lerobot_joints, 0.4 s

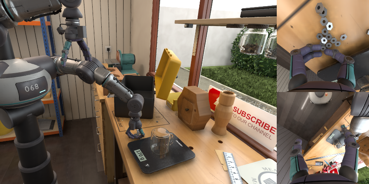R joints 143 -11 56 41 155 106 135, 325 23 357, 0 0 -100, 0 100 0, 83, tips 0 -50 96, 8 49 97, -8 49 97. L joints 100 -12 -29 56 39 -53 169, 439 197 0, 0 0 -100, 99 16 0, 4, tips 0 8 84, 8 -8 85, -8 -6 84. Torso joints 390. Camera 722 -346 462, -42 83 -37, 89 46 3
{"right_j1.pos": 142.7, "right_j2.pos": -11.4, "right_j3.pos": 55.6, "right_j4.pos": 41.3, "right_j5.pos": 154.8, "right_j6.pos": 105.9, "right_j7.pos": 135.1, "right_grip.pos": 100, "right_thumb_x.pos": 0.0, "right_thumb_y.pos": -49.8, "right_thumb_z.pos": 96.1, "right_index_x.pos": 7.6, "right_index_y.pos": 49.0, "right_index_z.pos": 96.9, "right_middle_x.pos": -7.6, "right_middle_y.pos": 49.0, "right_middle_z.pos": 96.9, "left_j1.pos": 100.1, "left_j2.pos": -11.9, "left_j3.pos": -28.5, "left_j4.pos": 56.1, "left_j5.pos": 39.0, "left_j6.pos": -52.5, "left_j7.pos": 169.1, "left_grip.pos": 4, "left_thumb_x.pos": 0.0, "left_thumb_y.pos": 7.8, "left_thumb_z.pos": 84.1, "left_index_x.pos": 7.6, "left_index_y.pos": -8.1, "left_index_z.pos": 85.4, "left_middle_x.pos": -7.6, "left_middle_y.pos": -6.1, "left_middle_z.pos": 84.5, "t1.pos": 390.1}

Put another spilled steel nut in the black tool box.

{"right_j1.pos": 142.7, "right_j2.pos": -11.5, "right_j3.pos": 55.6, "right_j4.pos": 41.3, "right_j5.pos": 154.8, "right_j6.pos": 105.9, "right_j7.pos": 135.2, "right_grip.pos": 100, "right_thumb_x.pos": 0.0, "right_thumb_y.pos": -49.8, "right_thumb_z.pos": 96.1, "right_index_x.pos": 7.6, "right_index_y.pos": 49.0, "right_index_z.pos": 96.9, "right_middle_x.pos": -7.6, "right_middle_y.pos": 49.0, "right_middle_z.pos": 96.9, "left_j1.pos": 110.1, "left_j2.pos": -10.4, "left_j3.pos": -28.0, "left_j4.pos": 67.8, "left_j5.pos": 38.6, "left_j6.pos": -52.1, "left_j7.pos": 162.1, "left_grip.pos": 2, "left_thumb_x.pos": 0.0, "left_thumb_y.pos": 6.8, "left_thumb_z.pos": 83.7, "left_index_x.pos": 7.6, "left_index_y.pos": -5.2, "left_index_z.pos": 85.0, "left_middle_x.pos": -7.6, "left_middle_y.pos": -6.8, "left_middle_z.pos": 84.6, "t1.pos": 390.1}
